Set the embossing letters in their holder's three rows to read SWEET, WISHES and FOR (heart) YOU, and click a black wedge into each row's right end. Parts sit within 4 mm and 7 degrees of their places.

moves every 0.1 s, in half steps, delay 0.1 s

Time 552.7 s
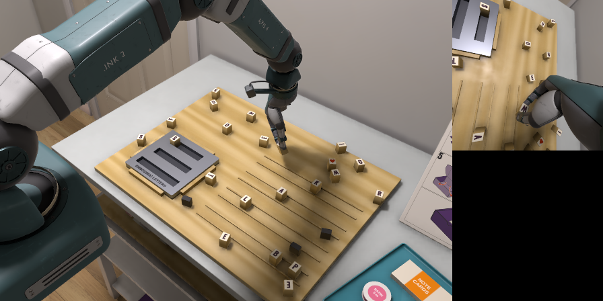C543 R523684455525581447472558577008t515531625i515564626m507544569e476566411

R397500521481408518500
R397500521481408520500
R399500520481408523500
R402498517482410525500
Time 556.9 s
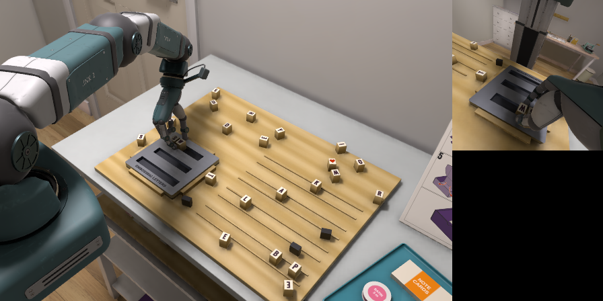C543 R464695470531593481433507426017t515525624i515570626m507544569e445600430

Rt500499500i500500499m500500502
R501494499i500499500m500500504
R501476499
R500460497501502499500
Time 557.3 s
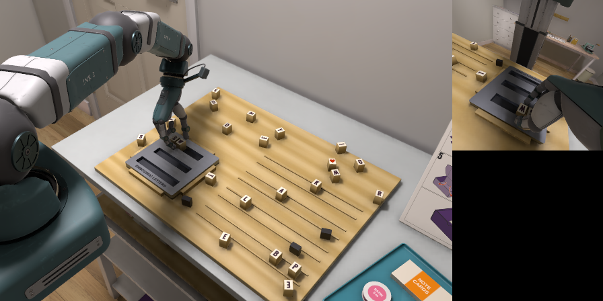C543 R464693470531593481433507426018t515524624i515571625m507544573e445597430

R502460493502504496500
R506470483506512492500
R513482464514524482500
R521488443521540473500
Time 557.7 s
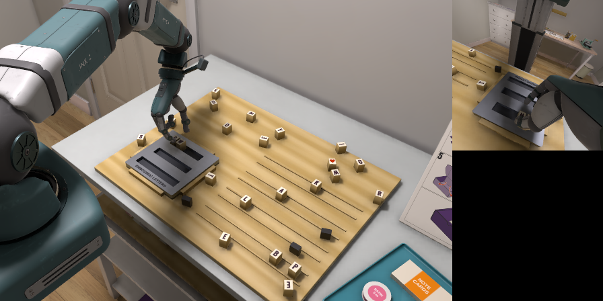C543 R465687466537591483427517434018t515524624i515570625m507544574e447580430

R529494422526558466500
R532500408530570462500
R534502404533576465500
R534502407534576469500
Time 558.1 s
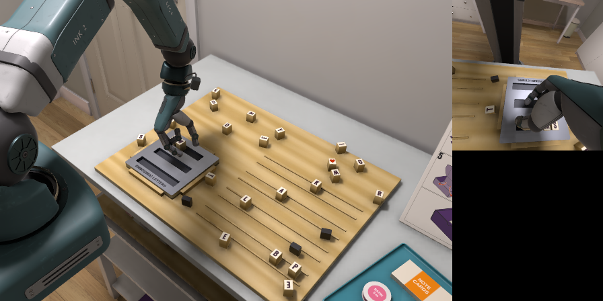C543 R472686448551583480415548481018t515524624i515570625m507544574e452556421

R535502411534580472500
R535502414535580476500
R533502415535582479500
R533500418535582482500
